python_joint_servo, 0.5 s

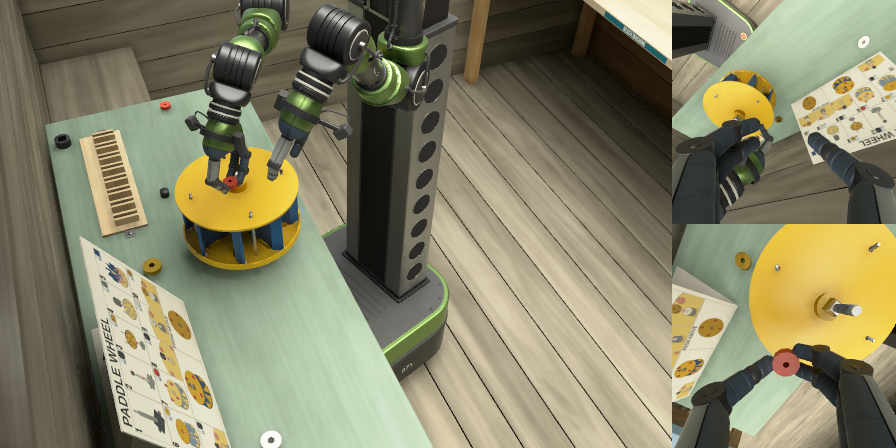R joints -46 11 97 -16 -72 -156, 454 128 265, -1 -1 -100, -93 -37 1, 18, tips 0 -18 144, 12 18 145, -12 17 145. L joints 22 0 140 10 -97 -160, 446 301 429, 17 -29 -94, 87 50 0, 51, tips 0 35 145, 12 -34 146, -12 -33 147. Torso joints 816. Base. Camera 978 1082 1230, -45 -54 -71, -77 64 -1
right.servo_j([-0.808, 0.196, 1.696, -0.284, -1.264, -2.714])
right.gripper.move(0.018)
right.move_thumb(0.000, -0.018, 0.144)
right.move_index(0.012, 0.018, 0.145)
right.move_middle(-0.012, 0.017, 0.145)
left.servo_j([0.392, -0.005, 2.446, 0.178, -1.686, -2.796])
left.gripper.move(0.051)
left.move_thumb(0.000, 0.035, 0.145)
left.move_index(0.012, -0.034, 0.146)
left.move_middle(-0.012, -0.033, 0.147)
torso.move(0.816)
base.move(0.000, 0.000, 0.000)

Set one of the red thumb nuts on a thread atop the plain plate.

right.servo_j([-0.886, 0.194, 1.581, -0.284, -1.150, -2.697])
right.gripper.move(0.003)
right.move_thumb(0.000, -0.003, 0.138)
right.move_index(0.012, 0.006, 0.141)
right.move_middle(-0.012, 0.004, 0.140)
left.gripper.move(0.052)
left.move_middle(-0.012, -0.034, 0.147)
